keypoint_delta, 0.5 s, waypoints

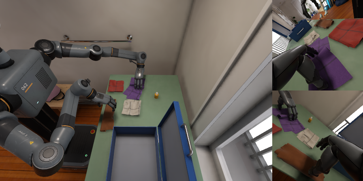R -203 709 486, -1 100 0, 100 1 -4, 77, tips 16 0 123, 28 93 125, 6 93 125, -17 93 121. L -1 809 783, 2 100 -2, 15 2 99, 96, tips 18 9 122, 29 -106 123, 6 -107 125, -18 -107 121. Base. Camera 825, -2 76 65, 100 2 0

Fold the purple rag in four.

R500500500496500501505500501t500500500i500500500m500500500r500500500 L489500510521505481523490482t499499501i500500500m500501500r500500500
